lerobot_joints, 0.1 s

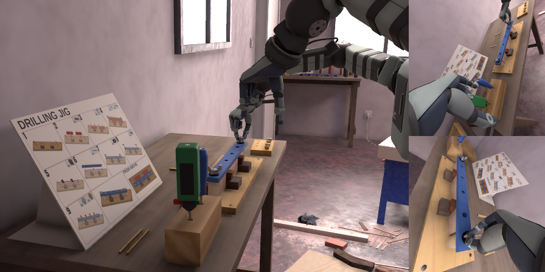R joints 111 55 62 90 40 -18 -94, 561 -252 102, 2 1 -100, 67 74 2, 6, tips 13 25 104, 13 50 105, 5 37 54, -9 36 47. L joints 160 74 58 115 77 -24 -74, 415 318 285, 0 0 -100, -86 51 -1, 48, tips 13 2 105, 12 -80 106, 5 -36 62, -9 -34 55. Torso joints 717. Base. Camera 303 1098 432, 27 -94 -23, -96 -27 0
{"right_j1.pos": 111.4, "right_j2.pos": 54.8, "right_j3.pos": 61.8, "right_j4.pos": 90.1, "right_j5.pos": 40.2, "right_j6.pos": -18.2, "right_j7.pos": -93.9, "right_grip.pos": 7, "right_thumb_x.pos": 12.6, "right_thumb_y.pos": 25.1, "right_thumb_z.pos": 104.3, "right_index_x.pos": 13.1, "right_index_y.pos": 49.9, "right_index_z.pos": 105.5, "right_middle_x.pos": 5.4, "right_middle_y.pos": 37.4, "right_middle_z.pos": 53.7, "right_ring_x.pos": -8.8, "right_ring_y.pos": 35.6, "right_ring_z.pos": 47.0, "left_j1.pos": 160.3, "left_j2.pos": 74.4, "left_j3.pos": 57.8, "left_j4.pos": 114.8, "left_j5.pos": 77.4, "left_j6.pos": -23.9, "left_j7.pos": -73.9, "left_grip.pos": 59, "left_thumb_x.pos": 12.7, "left_thumb_y.pos": 2.1, "left_thumb_z.pos": 104.5, "left_index_x.pos": 12.5, "left_index_y.pos": -80.4, "left_index_z.pos": 105.6, "left_middle_x.pos": 5.5, "left_middle_y.pos": -36.4, "left_middle_z.pos": 62.2, "left_ring_x.pos": -8.5, "left_ring_y.pos": -33.9, "left_ring_z.pos": 55.3, "t1.pos": 716.9, "forward.pos": 0.0, "left.pos": 0.0, "turn_left.pos": 0.0}

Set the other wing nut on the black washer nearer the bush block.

{"right_j1.pos": 111.1, "right_j2.pos": 54.7, "right_j3.pos": 61.7, "right_j4.pos": 89.8, "right_j5.pos": 40.0, "right_j6.pos": -18.3, "right_j7.pos": -93.9, "right_grip.pos": 8, "right_thumb_x.pos": 12.5, "right_thumb_y.pos": 23.8, "right_thumb_z.pos": 104.3, "right_index_x.pos": 13.1, "right_index_y.pos": 50.9, "right_index_z.pos": 105.4, "right_middle_x.pos": 5.3, "right_middle_y.pos": 37.4, "right_middle_z.pos": 53.6, "right_ring_x.pos": -8.8, "right_ring_y.pos": 35.6, "right_ring_z.pos": 46.9, "left_j1.pos": 160.3, "left_j2.pos": 74.4, "left_j3.pos": 57.8, "left_j4.pos": 114.7, "left_j5.pos": 77.4, "left_j6.pos": -23.9, "left_j7.pos": -73.9, "left_grip.pos": 59, "left_thumb_x.pos": 12.6, "left_thumb_y.pos": 1.5, "left_thumb_z.pos": 104.3, "left_index_x.pos": 12.4, "left_index_y.pos": -79.8, "left_index_z.pos": 105.4, "left_middle_x.pos": 5.5, "left_middle_y.pos": -36.4, "left_middle_z.pos": 62.2, "left_ring_x.pos": -8.5, "left_ring_y.pos": -33.9, "left_ring_z.pos": 55.4, "t1.pos": 716.8, "forward.pos": 0.0, "left.pos": 0.0, "turn_left.pos": 0.0}
